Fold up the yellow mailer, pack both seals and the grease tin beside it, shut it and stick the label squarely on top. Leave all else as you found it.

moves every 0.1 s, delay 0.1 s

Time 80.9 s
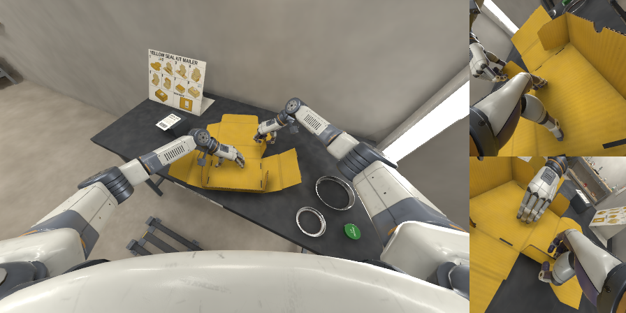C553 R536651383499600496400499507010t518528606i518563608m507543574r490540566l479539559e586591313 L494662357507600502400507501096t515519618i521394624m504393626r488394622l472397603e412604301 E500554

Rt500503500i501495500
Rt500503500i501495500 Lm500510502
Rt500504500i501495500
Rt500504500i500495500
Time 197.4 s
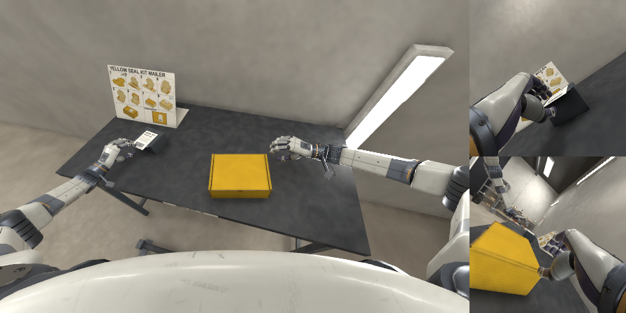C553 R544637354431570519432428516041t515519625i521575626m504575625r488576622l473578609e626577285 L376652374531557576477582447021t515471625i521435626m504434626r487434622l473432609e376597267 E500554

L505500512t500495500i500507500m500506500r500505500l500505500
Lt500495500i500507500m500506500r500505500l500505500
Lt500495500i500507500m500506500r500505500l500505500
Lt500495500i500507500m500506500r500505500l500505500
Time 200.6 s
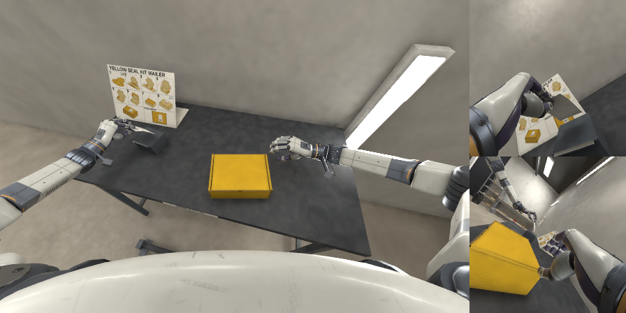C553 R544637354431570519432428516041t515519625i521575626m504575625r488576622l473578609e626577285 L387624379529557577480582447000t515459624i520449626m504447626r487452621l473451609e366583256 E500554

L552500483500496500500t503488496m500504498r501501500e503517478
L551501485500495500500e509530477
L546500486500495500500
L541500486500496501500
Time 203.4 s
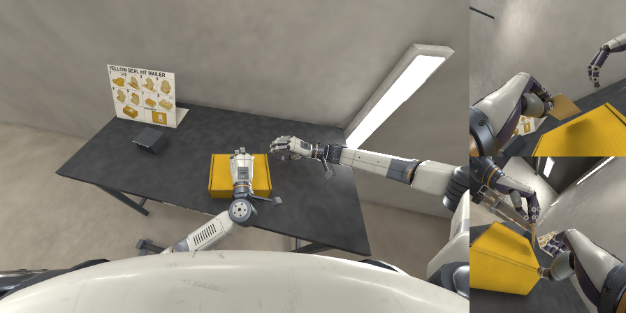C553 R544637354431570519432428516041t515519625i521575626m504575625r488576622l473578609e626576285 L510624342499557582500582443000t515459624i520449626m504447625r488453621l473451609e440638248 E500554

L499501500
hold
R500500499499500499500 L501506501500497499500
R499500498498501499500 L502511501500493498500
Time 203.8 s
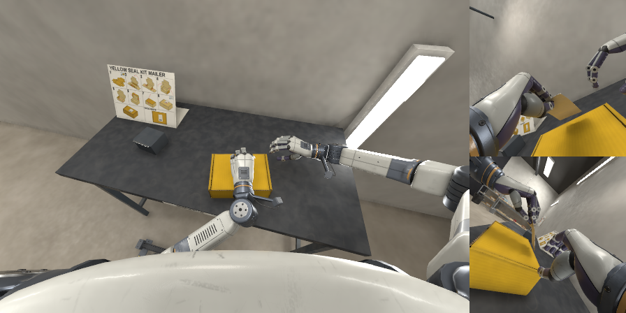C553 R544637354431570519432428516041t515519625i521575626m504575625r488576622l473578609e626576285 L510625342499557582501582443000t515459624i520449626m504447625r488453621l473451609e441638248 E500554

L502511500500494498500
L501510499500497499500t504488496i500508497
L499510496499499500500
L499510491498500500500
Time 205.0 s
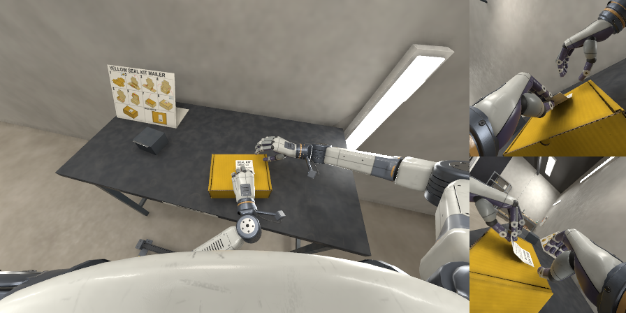C553 R526637353431571516431429516041t515519625i521575626m504575625r488576622l473578609e621579291 L511642333495565576506576435000t516459624i521449626m504447625r488453621l473451609e442639240 E500554

R462505499
R470508500500499500500
R481512501
R490513500
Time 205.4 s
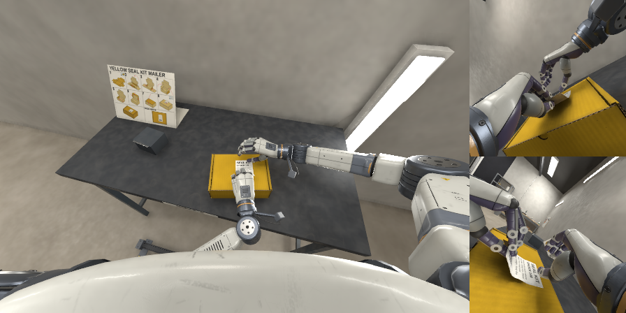C553 R509640353431571514431429514041t515519625i521575626m504575625r488576622l473578609e611585298 L511643333495565575506576435000t516459624i521449626m504447625r488453621l473451609e442639240 E500554

R498513499
R502511500
R503512500t499496500
R503513500
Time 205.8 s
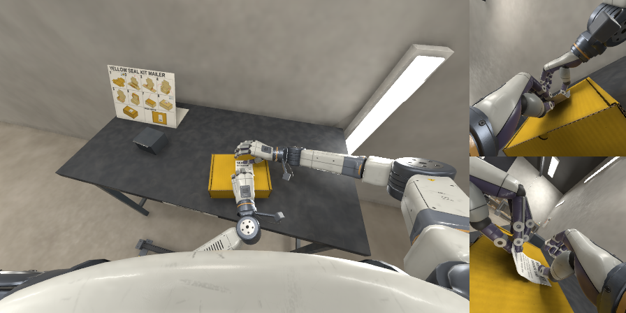C553 R508644353431571514431429514036t516524624i521575626m504575625r488576622l473578609e610588298 L510643333495565575506576435000t516459624i521449626m504447625r488453621l473451609e441639240 E500554

R501511500t498489501
Rt498485502
Rt497482503 Lm500505497
Rt497479503
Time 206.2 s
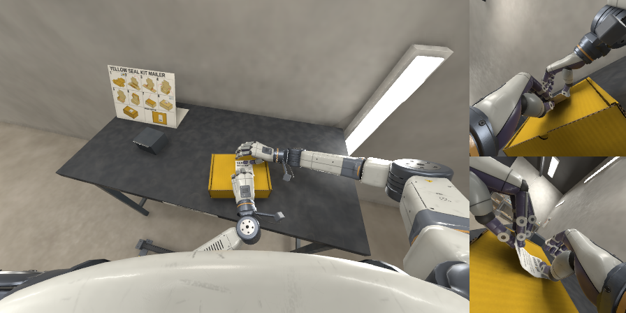C553 R508645353431571514431429514031t517530622i521575626m504575625r488576622l473578609e609588298 L510643333494565576506576435000t516459624i521449626m504447625r488453621l473451609e441639240 E500554

Rt497477503 Lt502491497i499507498m500504498
Rt497475502 Lt501497499i500503499m500501499
Rt496473502 Lt500501500i500499500m500499500r500499500l500499500
Rt496472502 Lt500503500i500496501m500497500r500497500l500497500
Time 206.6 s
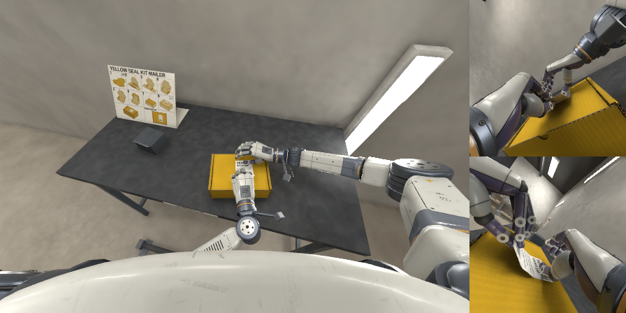C553 R508645354431571514431429514032t516528623i521575626m504575625r488576622l473578609e609588298 L510643333495565576506576435000t516460624i522449626m504447625r488453621l473451609e441639240 E500554

Rt496470501 Lt500504500i500494501m500494501r500494500l500495500
Rt496469501 Lt500509500i500487500m500492501r500488501l499488500
Rt496467500 Lt499509500i500488499m500494500r500489501
Rt496466500 Lt499508500i500492499r499492501l500494500
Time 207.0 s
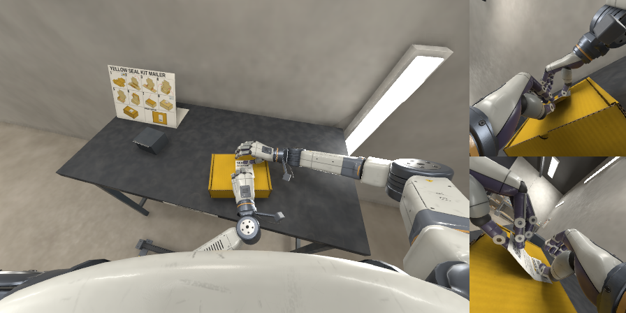C553 R508645354430570514431429514034t516526623i521575626m504575625r488576622l473578609e609588298 L510643333495565576506576435010t516467624i521443627m504441626r488444621l472443609e441639240 E500554

Rt496465499 Lt499506499i500498499l500495500
Rt496465499
Rt496465499 Lr500499500
Lt498501500
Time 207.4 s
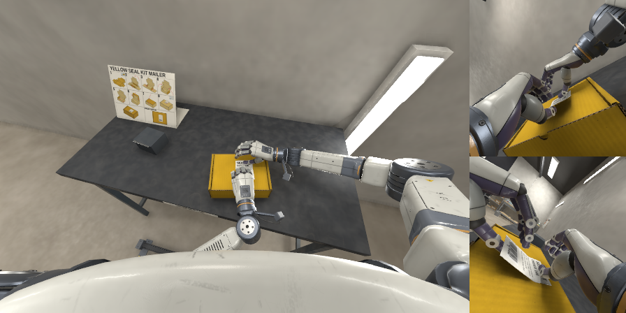C553 R508644354430570514431429514037t516523624i521575626m504575625r488576622l473578609e610588298 L510643333495565576507576435019t516473624i521438625m504439625r487438622l472436609e442639240 E500554

Rt496466498
Rt496467498 Lt498499501
Rt497468498
Rt497470499 L501501499t500496500
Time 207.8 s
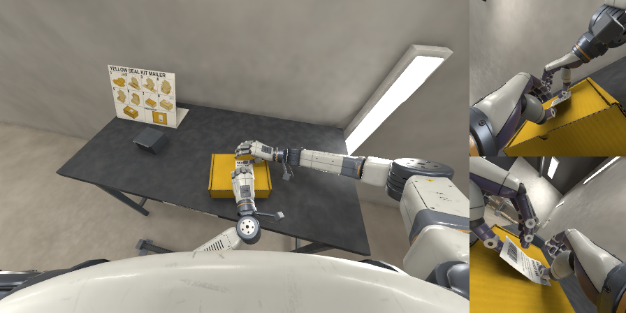C553 R508644354430570514431429514038t515523624i521575626m504575625r488576622l473578609e610588299 L511643333495565576506576435020t514473624i521438625m504439625r487438622l472435609e442639240 E500554

Rt498472499 L501501498t501495500
Rt498474499 L501501497t501496500
Rt498475499 L500501496
Rt498477500 L500500496
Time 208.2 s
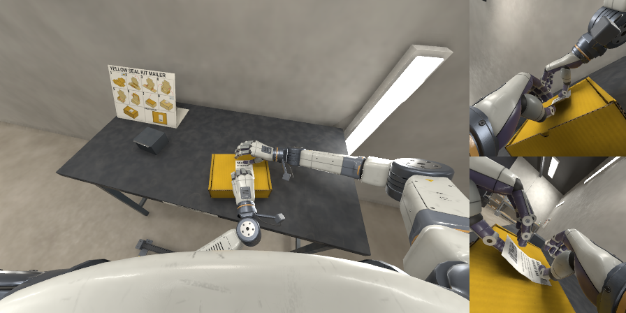C553 R508644354430570514431429514037t516523623i521575626m504575625r488576622l473578609e610588299 L511643331495565576506576435015t514469624i521438625m504439625r487438622l472435609e441639239 E500554

Rt499478500 L501500496
Rt499479500 L501501496
Rt499480501 L500501496
Rt499480501 L500501496
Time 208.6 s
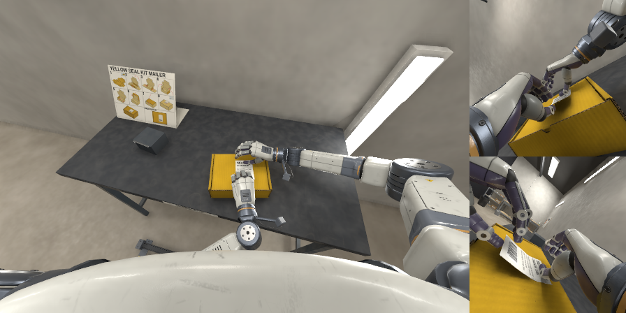C553 R508645354431571514431429514035t516525621i521575626m504575625r488576622l473578609e609588298 L511643328495565576506576435014t515468624i521438625m504439625r487438622l472435609e441639237 E500554

Rt499481501 L500501497
hold
hold
L501500501
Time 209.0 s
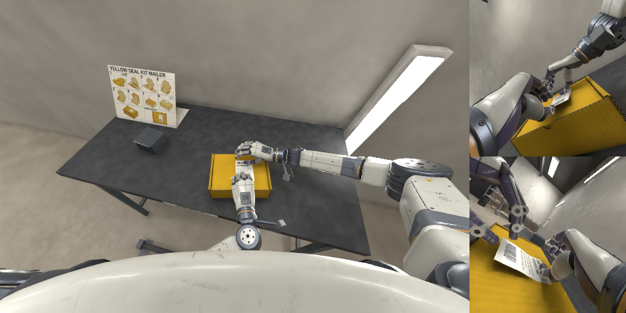C553 R508645354431571514431429514035t516526620i521575626m504575625r488576622l473578609e609588298 L511643327495565576506576435014t515468624i521438625m504439625r487438622l472435609e441639236 E500554

hold
hold
hold
R502510500500500500500
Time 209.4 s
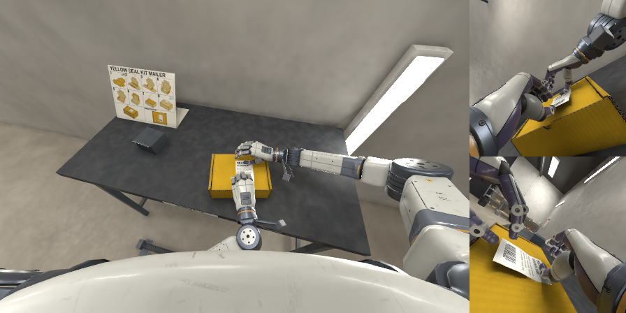C553 R508645354431571514431429514035t516526620i521575626m504575625r488576622l473578609e609588298 L511643327495565576506576435014t515468624i521438625m504439625r487438622l472435609e441639236 E500554

hold
hold
hold
hold
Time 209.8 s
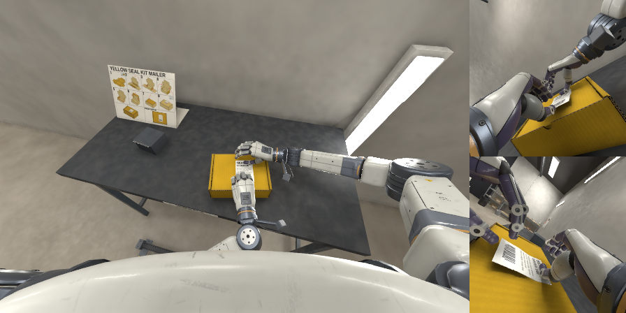C553 R508645354431571514431429514035t516526620i521575626m504575625r488576622l473578609e609588299 L511643327495565576506576435014t515468624i521438625m504439625r487438622l472435609e441639236 E500554

hold
hold
hold
hold
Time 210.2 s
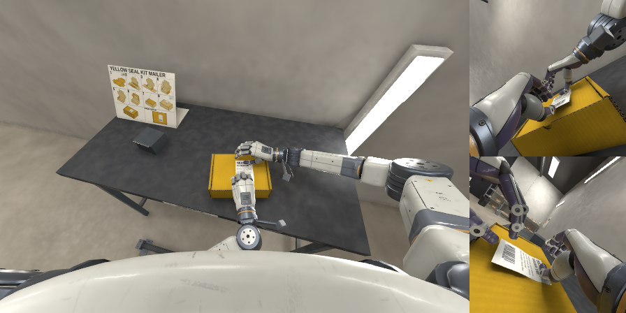C553 R508645354431571514431429514035t516526620i521575626m504575625r488576622l473578609e609588299 L511643327495565576506576435014t515468624i521438625m504439625r487438622l472435609e441639236 E500554

hold
hold
L498499488
L492497477500502499500
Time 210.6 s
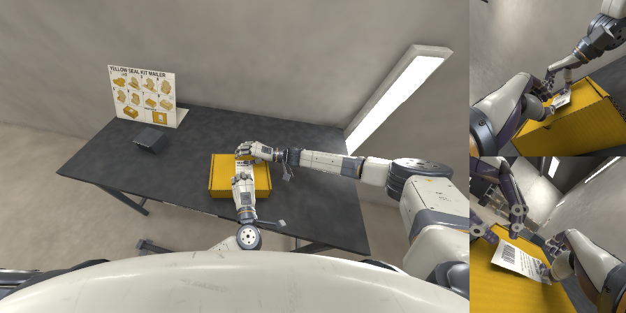C553 R508645354431571514431429514035t516526620i521575626m504575625r488576622l473578609e609588299 L511643327495565576506576435014t515468624i521438625m504439625r487438622l472435609e441639236 E500554

L475495483500506496500
R502509500 L456493497500510493500e435489498
R501505500 L447492505501512491500e422480505
R501501499 L446491507501512491500
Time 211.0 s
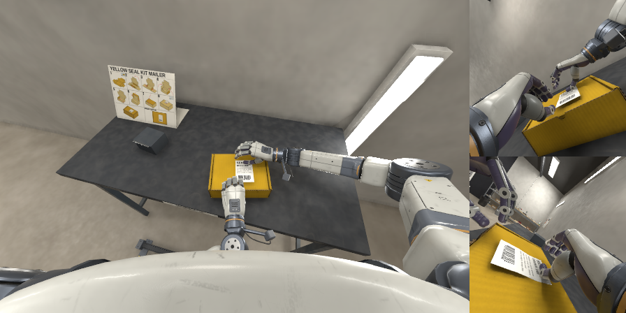C553 R508645354431571514431429514035t516525620i521575626m504575625r488576622l473578609e609588299 L498640320507565576505576435014t515468624i521438625m504439625r487438622l472435609e416633232 E500554

R504501492500502500500 L447491507501512491500
R509503483500504500500t500485501 L448490506501512492500
R509504476500505500500t501487501 L448490505501512492500
R506505473500506500500t502488501 L448491506501512492500
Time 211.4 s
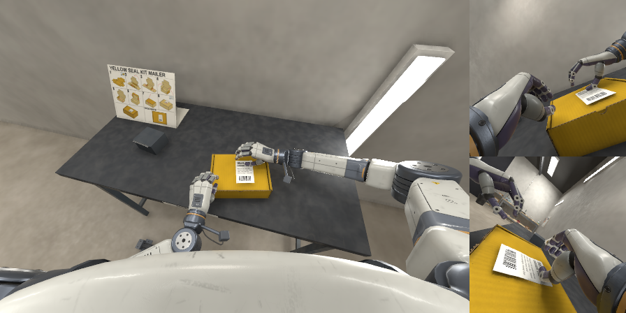C553 R509644349432571517431429516041t514519621i521575626m504575625r488576622l473578609e615589293 L476636322529562573503576435014t515468624i521438625m504439625r487438622l472435609e386615233 E500554

R503506473499506500500 L447492507501512491500
R501506472499506500500t504490501 L450493506501511492500
R500505472500506501500t504491501 L469495504500507495500
R499506473500505501500t504492502 L490498501500503498500
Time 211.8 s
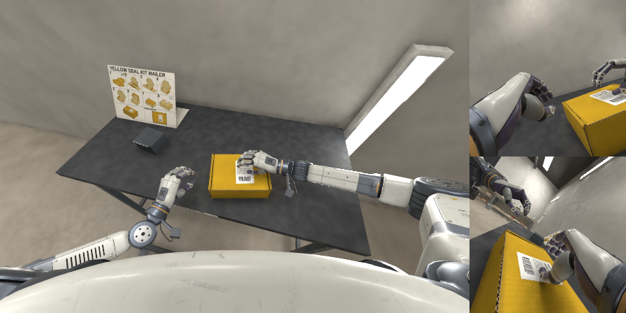C553 R510644340433571522432430521042t513519621i521575626m504575625r488576622l473578609e619591285 L458633324546557568501577436014t515468624i521438625m504439625r487438622l472435609e370595235 E500554

R491505481499504500500t504493502 L500500500
R482504492499502500500
R479504504t504493501
R482504514500498500500
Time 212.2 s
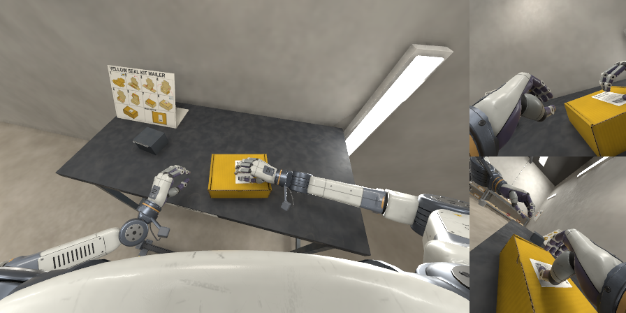C553 R506644333434571525434430525041t516520622i521575626m504575625r488576622l473578609e619597279 L455632324549556567500577436014t515468624i521438625m504439625r487438622l472435609e367591237 E500554

R490504523500496500500t500494501
R496503529500496500500t498493502
R500503533500496500500t495493502
R501503533500495500500t494493502
